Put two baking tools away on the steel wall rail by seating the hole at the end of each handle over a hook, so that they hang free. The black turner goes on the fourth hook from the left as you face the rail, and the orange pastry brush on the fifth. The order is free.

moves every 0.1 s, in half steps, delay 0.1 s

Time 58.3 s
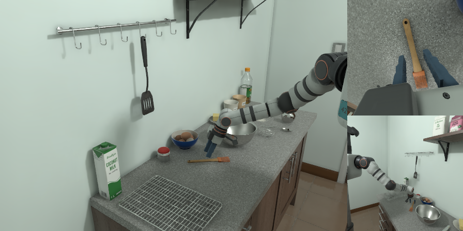C522 R536672534463593497493500600042e613594506

hold
hold
R500498497
hold
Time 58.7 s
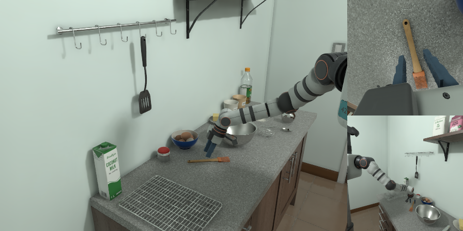C522 R536672534463593497493500600042e612594505

hold
hold
hold
hold
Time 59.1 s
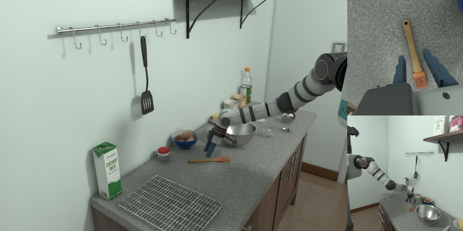C522 R536672534463593497493500600042e612595505

hold
hold
hold
hold
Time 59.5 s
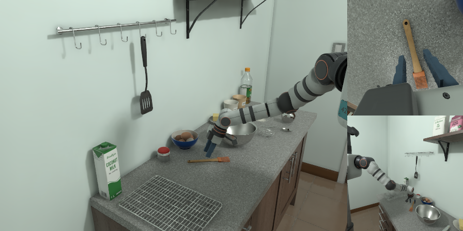C522 R536672534463593497493500600042e612595505

hold
hold
hold
hold
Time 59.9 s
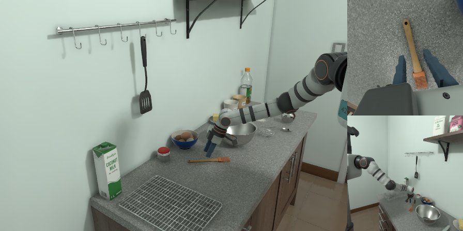C522 R536672534463593497493500600042e612595505

hold
hold
hold
hold
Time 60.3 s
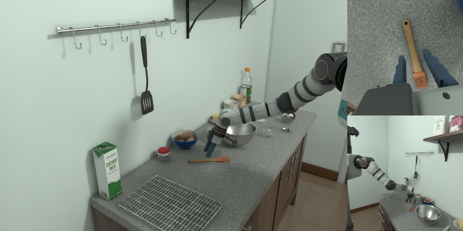C522 R536672534463593497493500600042e612595505

R501508501
R501518507
R500526508
R501530507
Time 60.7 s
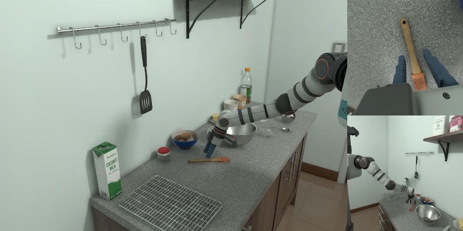C522 R536674536463593497493501600042e610595504

R501526504
R501518501
R501512499
R503506497
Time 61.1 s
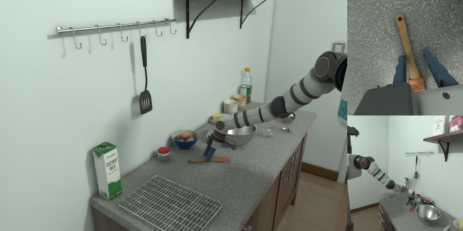C522 R535680537463593497493501600042e604597500

hold
hold
hold
R500498497500500500460
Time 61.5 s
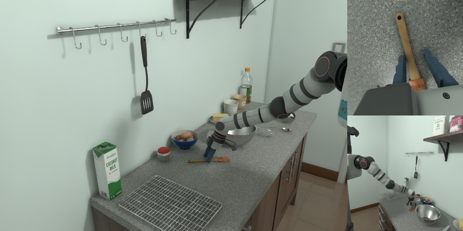C522 R536681537463593497493500600042e603597499

R500498497500500500460
R502498496501500499460
R503498497501500499460
hold
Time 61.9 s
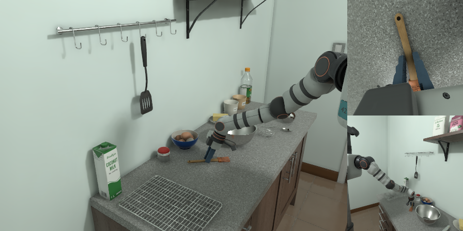C522 R536681537463593497493500600017e603597499

hold
hold
R501492499
R501484499
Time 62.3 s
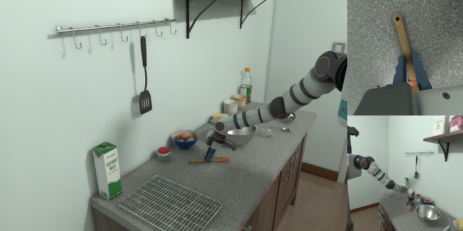C522 R536681537463593497493500600017e602597499

R497472497
R492462497
R482452498499502496500
R470444500499504493500
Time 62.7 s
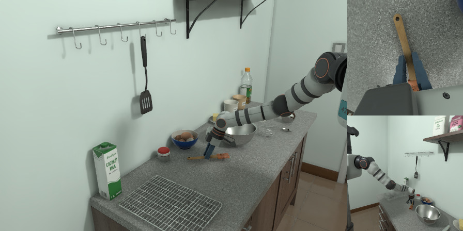C522 R534674537464593498493500600017e606596502

R463438501499504490500
R462436502501506489500
R472448501499506490500
R483464499500504494500
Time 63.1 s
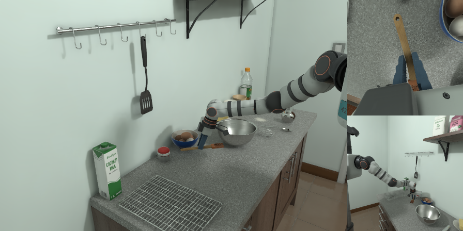C522 R526661538471596499498501600017e599593502

R494480500500502497500
hold
hold
hold
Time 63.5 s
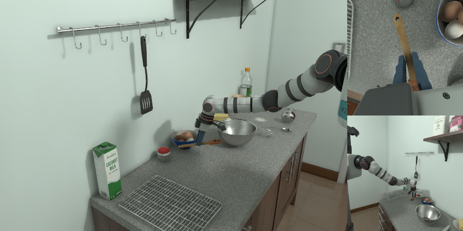C522 R524658538473596498499501600017e595591501

hold
hold
hold
hold
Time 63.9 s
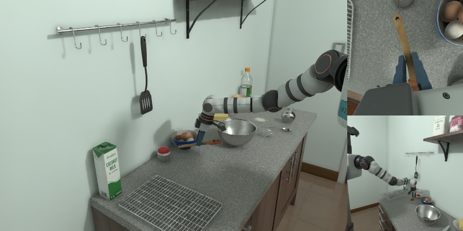C522 R524658538473596498499501600017e595591501

hold
hold
R500496497
R494486497501502499500
R489470497502506496500
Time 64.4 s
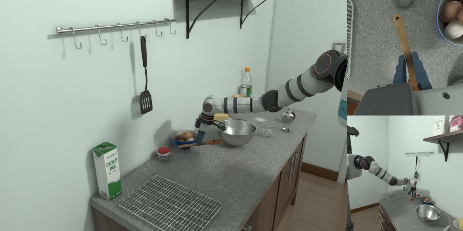C522 R524658538473596498499501600017e595591501

R482448495499510493500
R476426495499516490500
R475406493498522486500
R476392489498526483500
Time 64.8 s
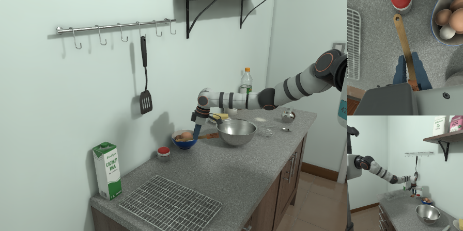C522 R520647538477597501507501600017e590588500

R481384482499528482500
R485380478499530482500
R491380476499530484500
R491380473502530487500
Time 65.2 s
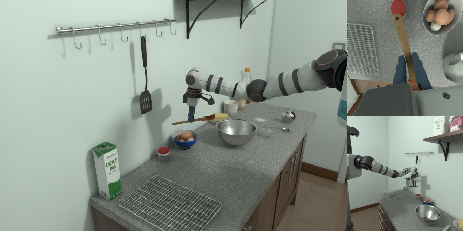C522 R515623535490599503529500596017e576576495

R493380474506528489500
R494380473509526492500
R494378476511524498500
R494378478513522502500
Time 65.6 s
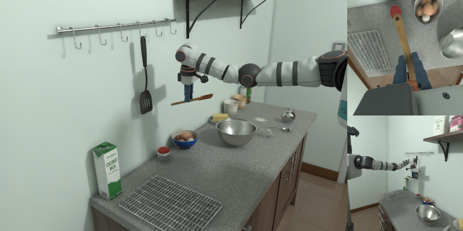C522 R512596530499600509549493587017e566559487

R497378481515520505500
R498378483518518508500
R497378484518516514500
R496378487517512519500
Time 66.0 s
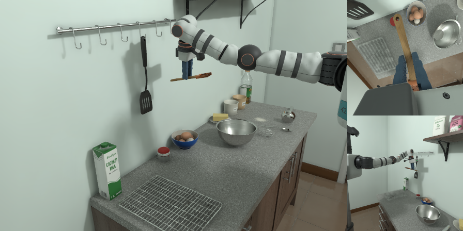C522 R510570527498598520562485577017e563542481

R499378490516508523500
R499380493516504526500
R497388500514500530500
R493398507512494535500
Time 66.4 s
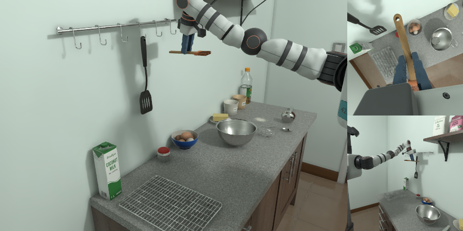C522 R509543525484593533570487570017e565529476

R485422516511490533500
R480452523510486529500
R476480524509486522500
R476500522506488516500
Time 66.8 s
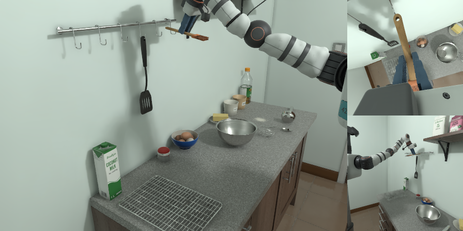C522 R506526528460583538567498575017e566525477

R484506515502492509500
R493506507501496504500
hold
hold
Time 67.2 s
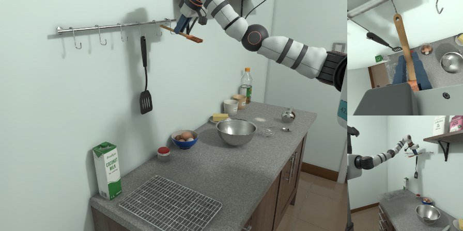C522 R501527533452579537562501579017e566528479

hold
hold
R504500499
R506500497
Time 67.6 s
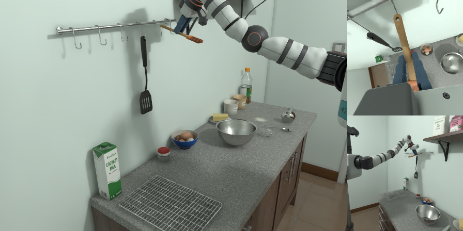C522 R501527533451579538562501579017e566528479

hold
hold
R503504497
R503508497
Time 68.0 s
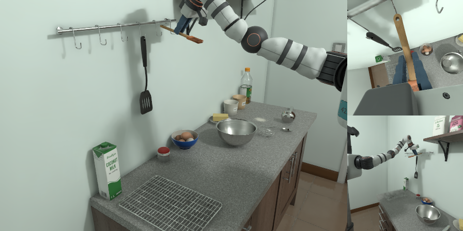C522 R501527533451579537562501579017e566529480

R501514499
R501518499
R501516499
R501514499
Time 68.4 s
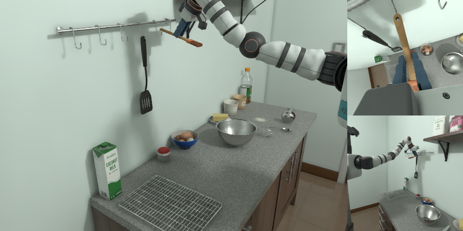C522 R501531533451579538562501579017e564533480

R501516499
R503514497
R503510497
R503508497
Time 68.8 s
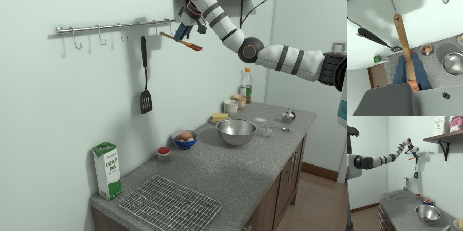C522 R501534533451579538562501579017e564538481

hold
hold
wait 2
R503500497501500501500
R500502497501502504500
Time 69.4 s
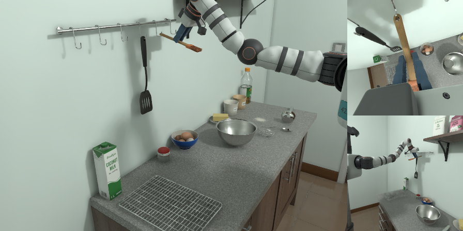C522 R500535533451579538562501579017e564539481

R497506494504508510500
R493510493505512514500
R490514492508514517500
R489516494509514522500
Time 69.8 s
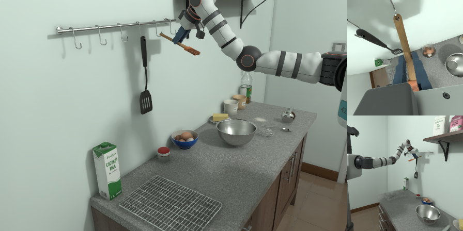C522 R499537533448574542566503575017e563546482

R489518497512512525500
R490518501513508526500
R491518502516504526500
R491518505519500526500
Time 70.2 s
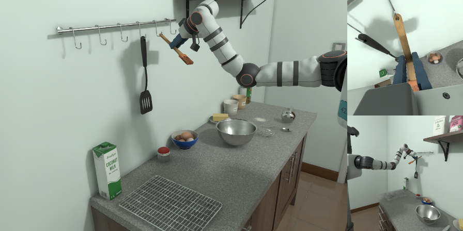C522 R496541532440560553571509569017e564562483

R490518507520500525500
R490516507517500525500
R490516507517500525500
R488514508520500525500
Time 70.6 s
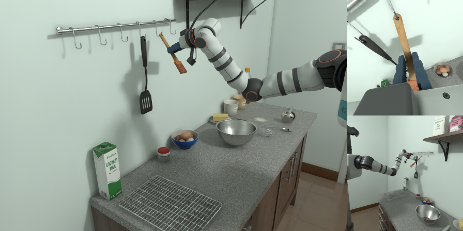C522 R493545534431538561569513571017e572576488

R490514509519500524500
R488512508517500525500
R487512509517500525500
R485512511519500524500
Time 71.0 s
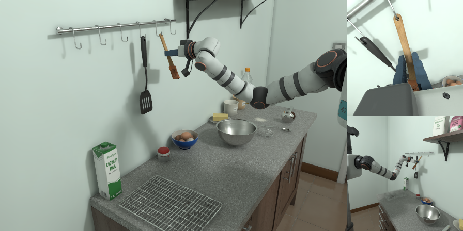C522 R490548537425514565567516573017e580585492

R485510513519500521500
R487508515522498521500
R489506515523498517500
R492504515522496512500
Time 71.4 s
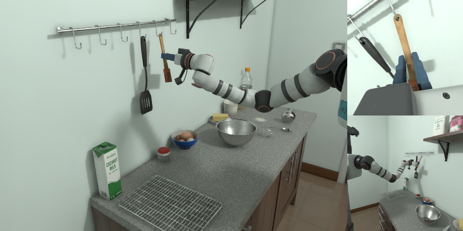C522 R486551540425491565563516576017e584588494

R495502515522496510500
R498502515522498507500
R498502513520498504500
R498500510515498502500
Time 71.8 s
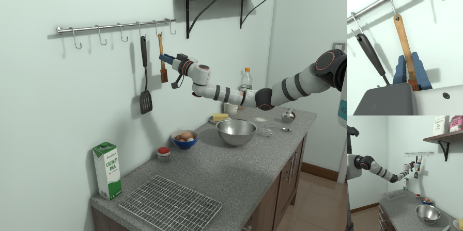C522 R484552544425475561561507579017e587587498

R500500506510498502500
R501498501
hold
hold
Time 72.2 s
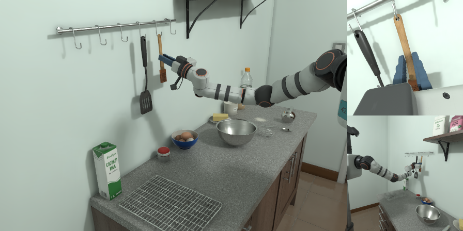C522 R483553546424469557560502580017e587585500

hold
hold
R503494497
hold
R503496497503500500500
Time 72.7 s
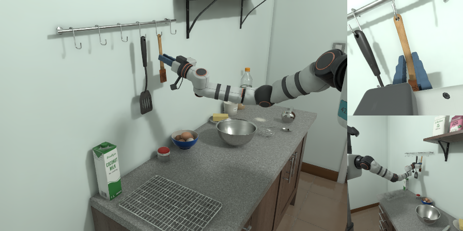C522 R483553547424469557560502580017e587585500

hold
R503496497500500500500
hold
hold
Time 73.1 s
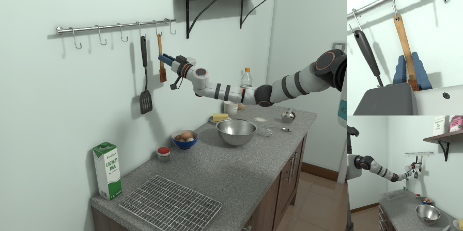C522 R483552547424469557560501580017e587585500

R503500497
R503500497500500500510
R503498497500500500507
hold
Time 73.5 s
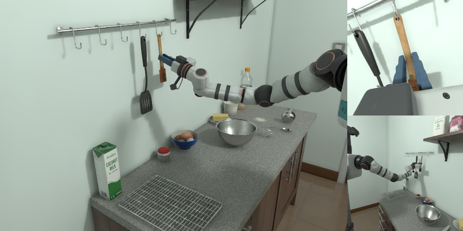C522 R483553547424469557560501580017e587585500

hold
hold
hold
R503498497500500500526
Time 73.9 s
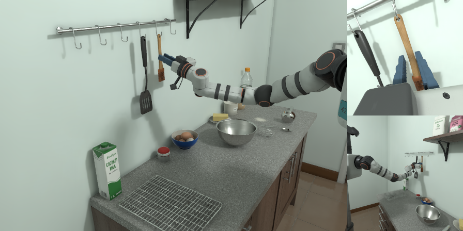C522 R483553547424469557560501580024e587585500

R503496494
R506498489
R512502484
R524508476501500501500
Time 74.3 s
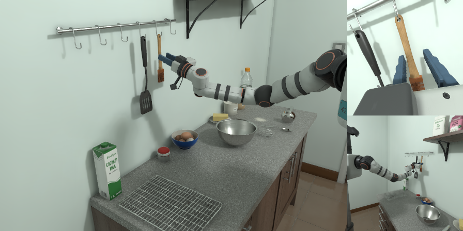C522 R483553546424469557560501580050e587585500

R537512466503502503500
R550512454504504504500
R559514443503504506500
R564518439503502506500
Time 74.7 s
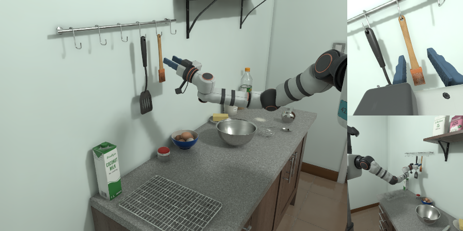C522 R490556539425467558561501579050e595590501

R565520438
R561518442501500504500
R550516451
R536512465
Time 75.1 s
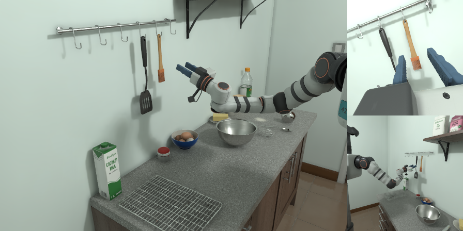C522 R504560526427465559562502578050e607594504

R522506477
R511502488
hold
hold
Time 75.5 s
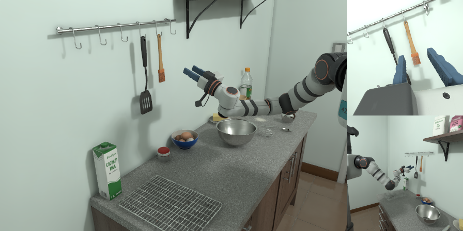C522 R509562521427464559562502578050e612595504

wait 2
R500500497
hold
R500500497
hold
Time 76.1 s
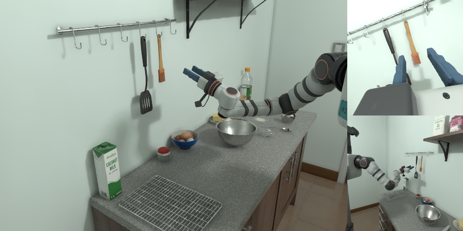C522 R509562521427464558562502579050e612595504

hold
hold
hold
hold
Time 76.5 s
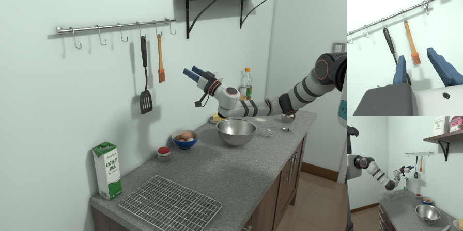C522 R509563521427464558562502579050e612596504

hold
hold
hold
hold
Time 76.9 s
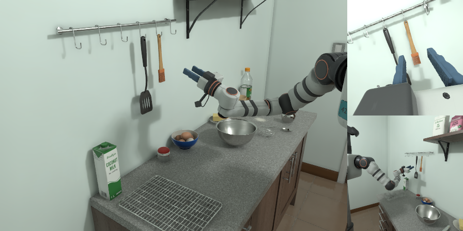C522 R509563521427464558562502579050e612596504

done
